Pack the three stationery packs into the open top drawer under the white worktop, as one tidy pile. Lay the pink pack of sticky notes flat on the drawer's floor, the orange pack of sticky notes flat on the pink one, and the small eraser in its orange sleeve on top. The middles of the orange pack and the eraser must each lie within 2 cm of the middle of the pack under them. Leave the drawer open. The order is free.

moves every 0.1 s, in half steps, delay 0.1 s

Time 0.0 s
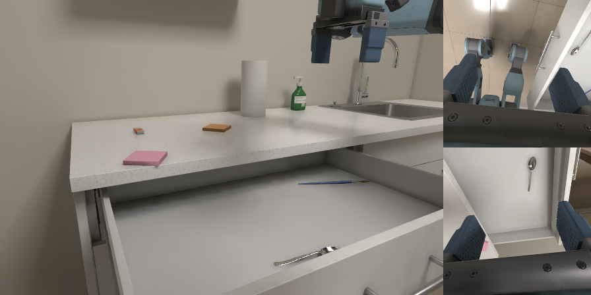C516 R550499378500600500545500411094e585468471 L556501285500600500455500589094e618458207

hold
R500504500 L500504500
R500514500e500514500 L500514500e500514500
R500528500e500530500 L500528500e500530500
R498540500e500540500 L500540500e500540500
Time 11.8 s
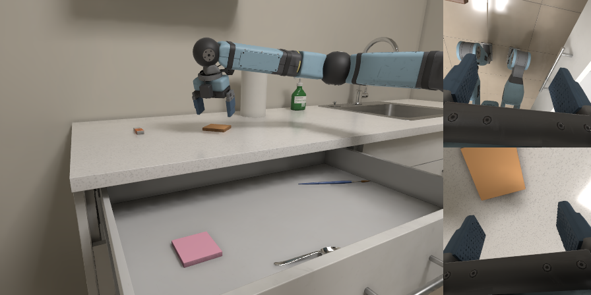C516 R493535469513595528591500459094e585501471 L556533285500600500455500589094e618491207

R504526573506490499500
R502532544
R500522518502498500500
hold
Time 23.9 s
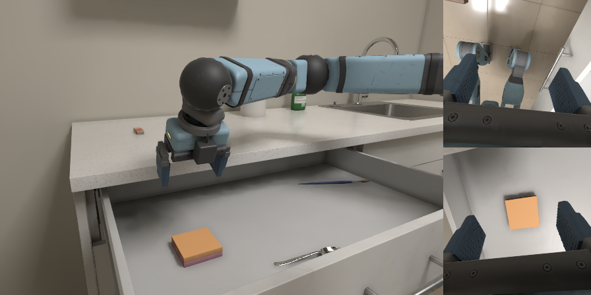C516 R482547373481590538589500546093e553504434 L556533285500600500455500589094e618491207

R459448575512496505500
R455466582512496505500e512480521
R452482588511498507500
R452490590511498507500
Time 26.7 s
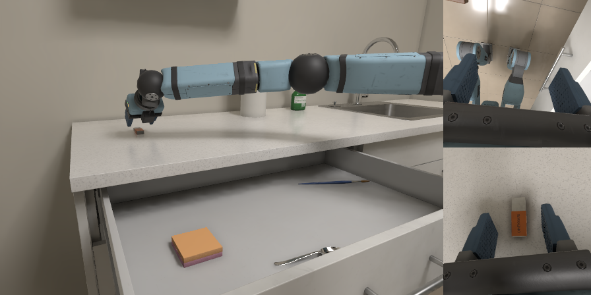C516 R433542466458562567585500553058e552505433 L556533285500600500455500589094e618491207

R498520504
R500510500
hold
hold
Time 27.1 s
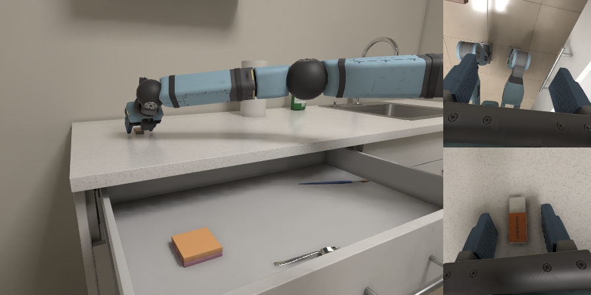C516 R432547468459561567585500553058e551508430 L556533285500600500455500589094e618491207

R500500500500500500460
hold
hold
hold
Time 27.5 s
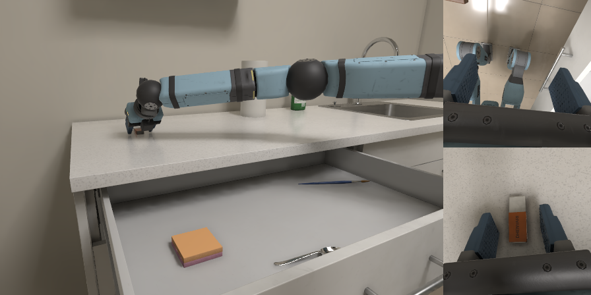C516 R432547468459561567585500553044e550508430 L556533285500600500455500589094e618491207

hold
R500500500500500500494
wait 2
R502478498
R505458490
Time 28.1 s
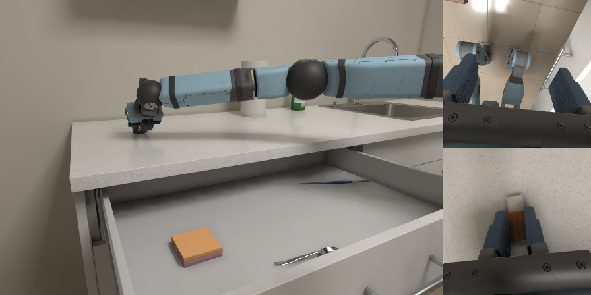C516 R432547468459562567585500553021e550508430 L556533285500600500455500589094e618491207

R519448466
R534448437500502500500
R543462419
R548478410500502500500
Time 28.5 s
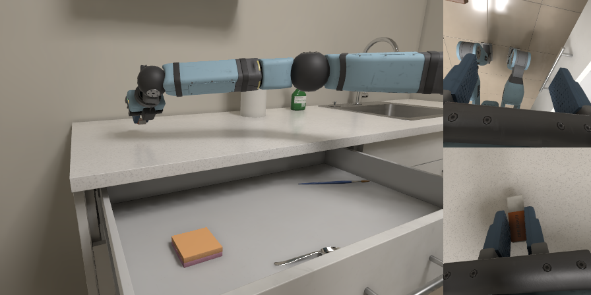C516 R436536460459561567585500552021e555502438 L556533285500600500455500589094e618491207

R551492404500504500500e516488523
R553498402
R553500402498504498500
R551502404
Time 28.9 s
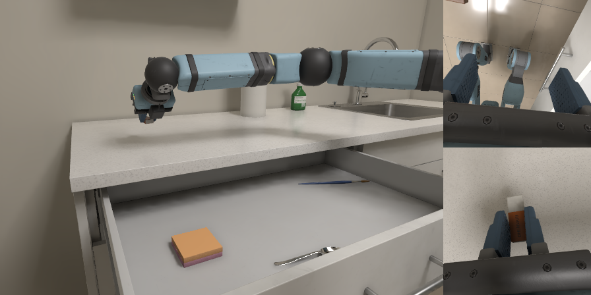C516 R447533439459561568586500551021e559500445 L556533285500600500455500589094e618491207

R551502404500502500500
R551502402500504500500e493496487
R551502402e486494479
R551502400500502498500e484496475
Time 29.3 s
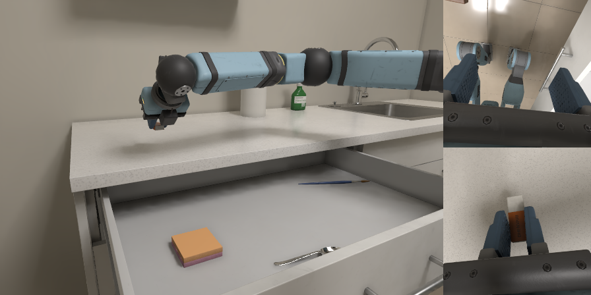C516 R458533418461561569587501549021e558500444 L556533285500600500455500589094e618491207

R553504402500504498500e483498470
R553504404e481498466
R551506404
R551512402500504500500
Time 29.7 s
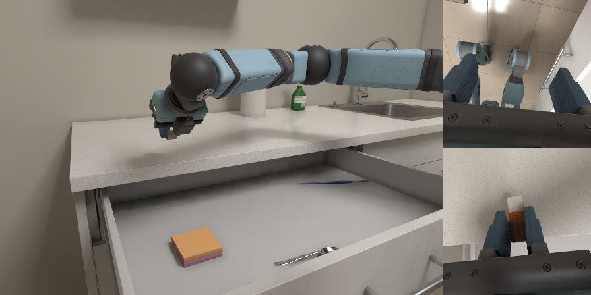C516 R470533396463561570588500547021e555499438 L556533285500600500455500589094e618492207

R548532408
R543550417
R536572431500502498500
R529586446500504500500
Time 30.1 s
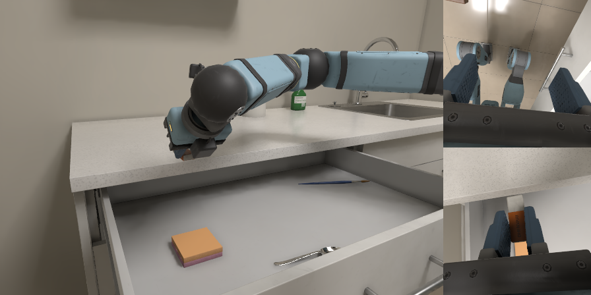C516 R480540376464561570589500546021e550502428 L556533285500600500455500589094e618492207

R519598464e489536467
R512598479498502500500
R507584489
R503562494
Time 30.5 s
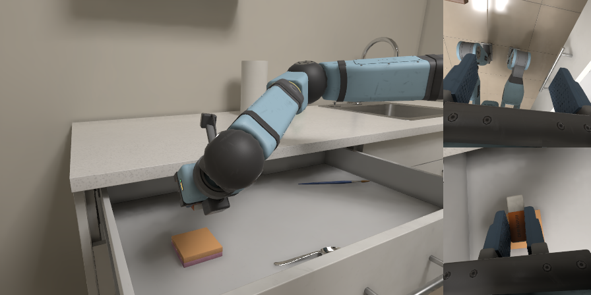C516 R485560367465561571590500544021e547511420 L556533285500600500455500589094e618491207

R500532498
hold
hold
hold
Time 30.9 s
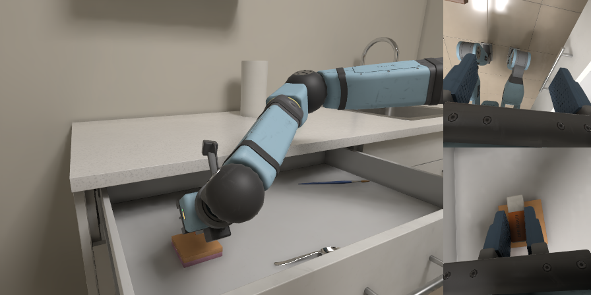C516 R485569366465562571590500544021e547515419 L556533285500600500455500589094e618491207

R500518502
R500534502
R500538500
R498532498
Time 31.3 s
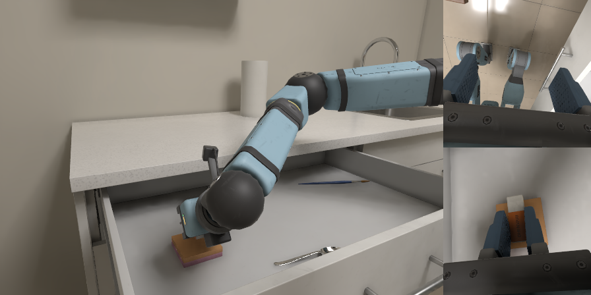C516 R486573366466562571590500544021e547516418 L556533285500600500455500589094e618491207

R500522500
R500510500500500500516
R500504500
hold
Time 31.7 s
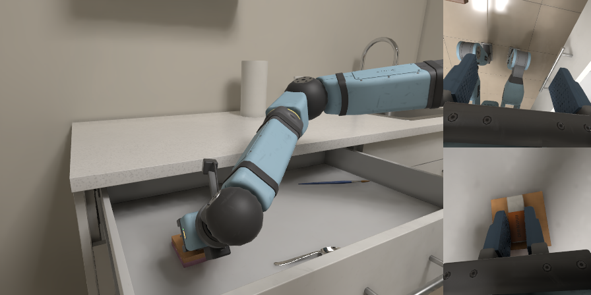C516 R485577366466561571590500544021e547519417 L556533285500600500455500589094e618491207

hold
hold
hold
R500482500500500500540
R500460500500500500540
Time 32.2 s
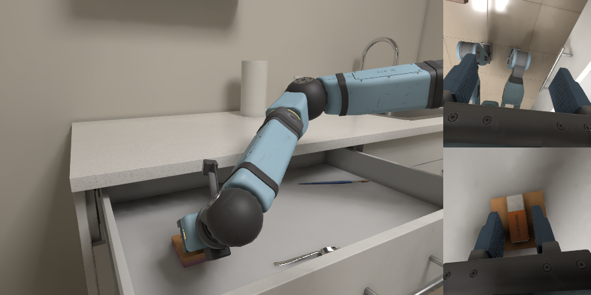C516 R485578366466562571590500544037e547519417 L556533285500600500455500589094e618491207

R500436500498500500536e497466508
R500420500496500498500
R500408498487500493500
R500406498479500488500
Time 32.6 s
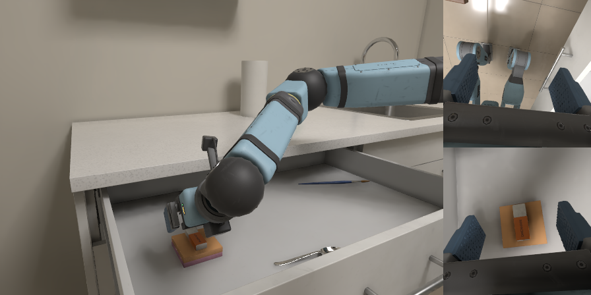C516 R485565366466563570590500544094e547512420 L556533285500600500455500589094e618491207

R502404496475500488500
R502406496473500486500e508460525
R500410496475500488500e509446517
R500418498479502490500e507440513
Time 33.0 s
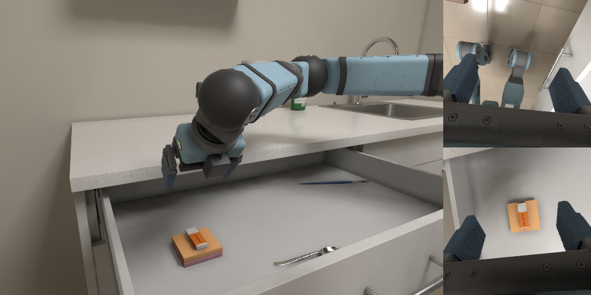C516 R486544365473578557590500544094e549504426 L556533285500600500455500589094e618491207

R502436498487500493500e505448506
R500458498
R498480500
hold
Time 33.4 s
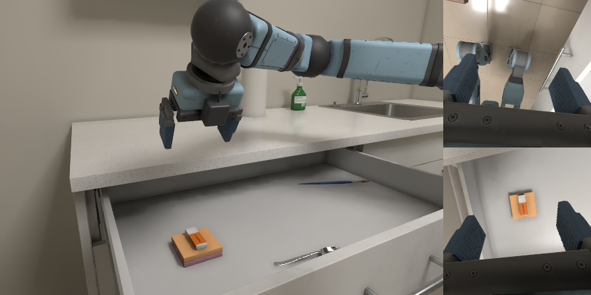C516 R486529365477585548590500544094e550494428 L556533285500600500455500589094e618491207

R500500500
hold
hold
hold
